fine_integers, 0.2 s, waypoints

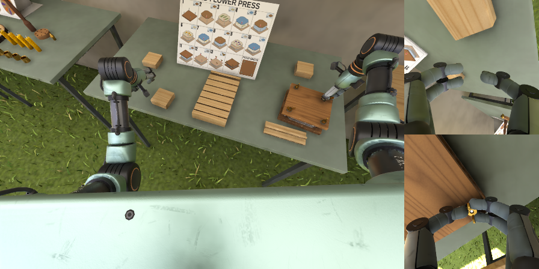R 551 -557 57, 0 0 -100, 47 -88 0, 3, tips 0 -13 128, 12 4 129, -12 9 130. L 634 232 86, 58 -1 -82, -47 82 -34, 24, tips 0 22 129, 12 -20 131, -12 -20 130. Base. Camera 115 -2 613, 45 -1 -89, -3 -100 0
55133,-55700,5675,-30473,-7637,12,297,0,-1315,12810,1152,438,12924,-1151,947,13002,63367,23191,8611,-7693,24270,-2525,2417,0,2153,12926,1151,-1985,13064,-1151,-1963,13048,0,0,0

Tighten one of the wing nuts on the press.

55130,-55683,5098,-31274,-2983,20,0,0,98,11921,1151,-488,12337,-1151,-559,12188,63489,23148,8618,-7688,24271,-2509,2463,0,2146,12928,1152,-1995,13056,-1151,-1989,13060,16,-1,5
